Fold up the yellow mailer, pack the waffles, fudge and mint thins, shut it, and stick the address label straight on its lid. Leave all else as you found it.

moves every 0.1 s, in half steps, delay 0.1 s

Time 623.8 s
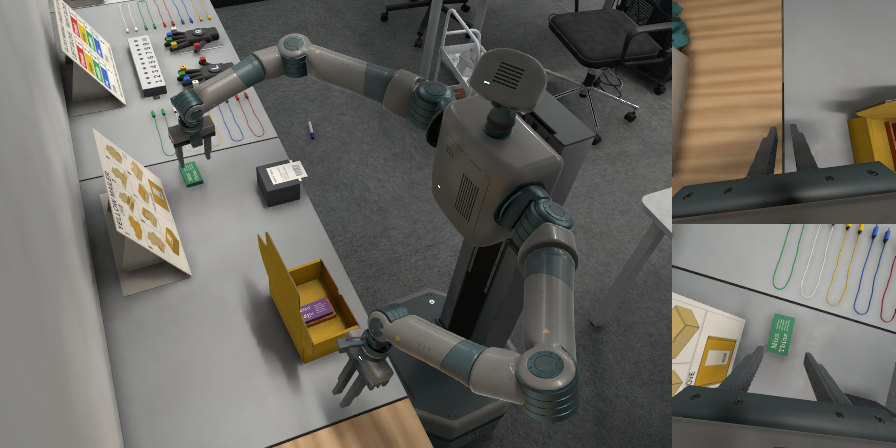C548 R399833609489597522589499546075e481751632 L516829407467593482452500587024e601734371

hold
R492504508
hold
R502498500
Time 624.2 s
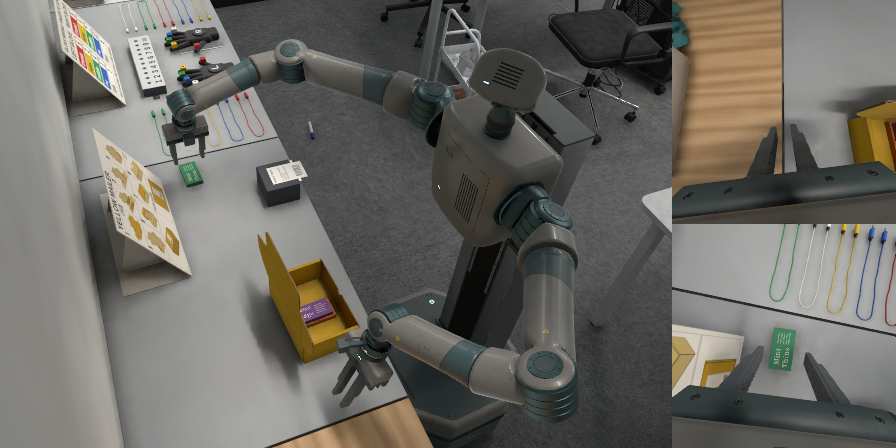C548 R396835612489597523591500542075e480753630 L516829407467593482452500587024e601734371

hold
hold
hold
R503496497
R503496495
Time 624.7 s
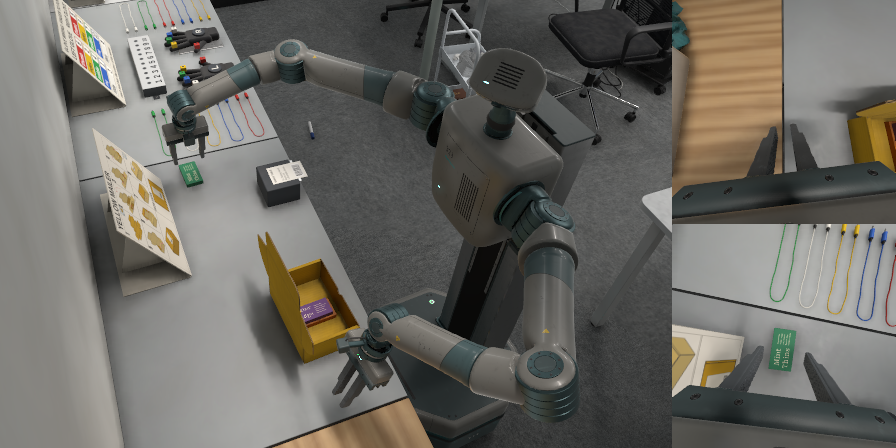C548 R396836612489597523591500542075e480753630 L516829407467593482451500587024e601734371

hold
hold
hold
hold
R504516501
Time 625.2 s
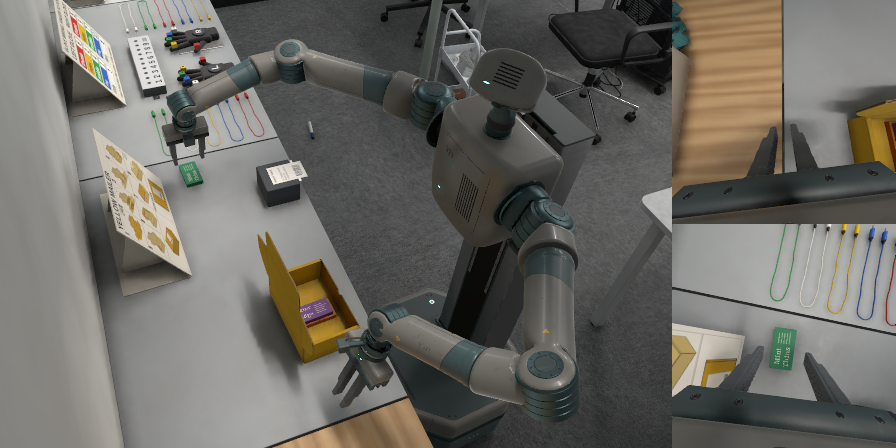C548 R396835612489597523591500542075e480753630 L516829407467593482452500587024e601734371

R503536503
R502560507
R500572508
R500570506
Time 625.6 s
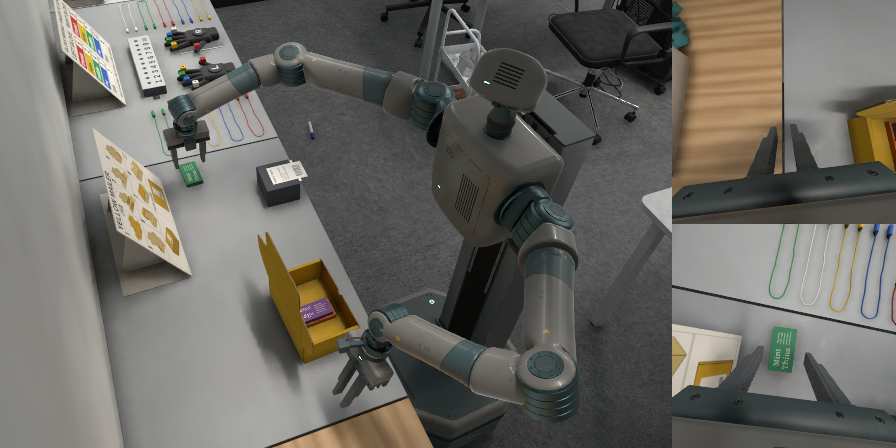C548 R396843612489597524591500542075e479756629 L516829407467593482452500587024e601734371

R501560504
R501550504
R501540504
R501528504
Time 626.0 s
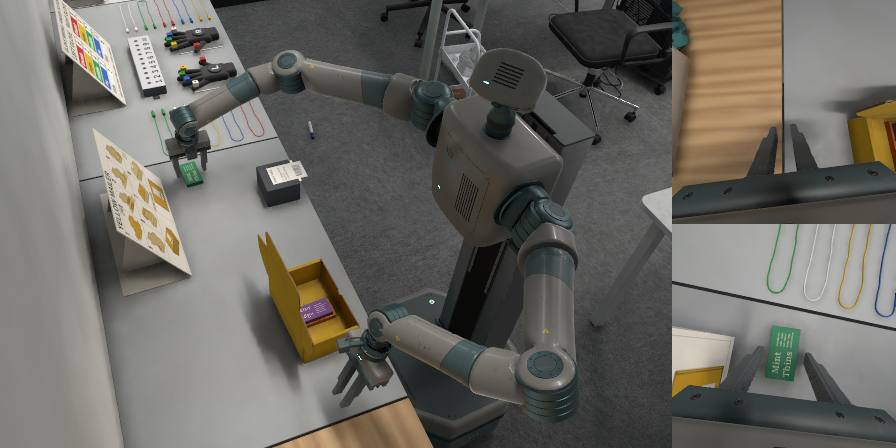C548 R395852613489597524591500542075e479761627 L516829407467593482452500587024e601734371

R501514502
hold
R502500499500500500497
hold
